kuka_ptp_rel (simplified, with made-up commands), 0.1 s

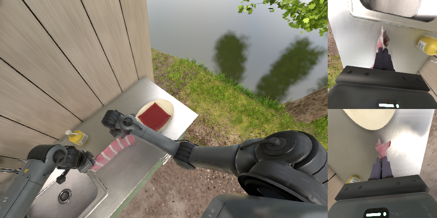R joints 24 -8 -14 76 -12 -101 -62, 548 -77 183, 2 0 -100, -100 1 -2, 7. L joints 75 22 -97 73 -70 -13 49, 550 136 184, 9 0 -100, 100 -2 9, 2. Torso joints 710. Base. Camera 205 -49 916, 34 -37 -87, -74 -67 0

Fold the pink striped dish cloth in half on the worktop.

R: PTP_REL {A1 1.22, A2 0.24, A3 -0.01, A4 -2.03, A5 0.09, A6 1.53, A7 0.05}
R: GRIP(5.5)
L: PTP_REL {A1 -0.38, A2 -0.04, A3 -0.36, A4 0.06, A5 2.31, A6 -2.02, A7 -0.43}
L: GRIP(4.1)
